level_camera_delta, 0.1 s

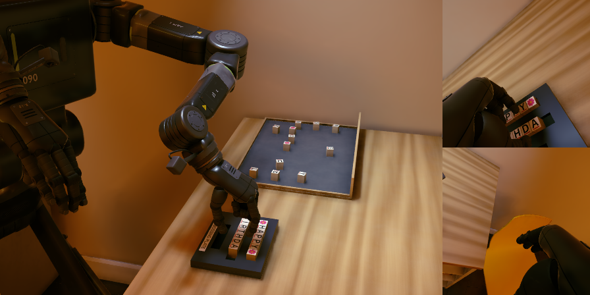R -252 375 694, 0 100 0, 81 0 -59, 96, tips 15 -12 123, 21 106 124, 4 106 125, -13 107 122, -28 104 102. L 30 559 868, 1 100 0, -97 1 25, 22, tips 15 -21 124, 15 -73 125, 7 -43 69, -10 -42 61, -22 -40 54. Base. Camera 619, 0 41 91, 100 0 0

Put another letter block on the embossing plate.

R500500500500500500500 L522485538500503500499t500499500i500501501m499500505r500500503l501500504 B500500500
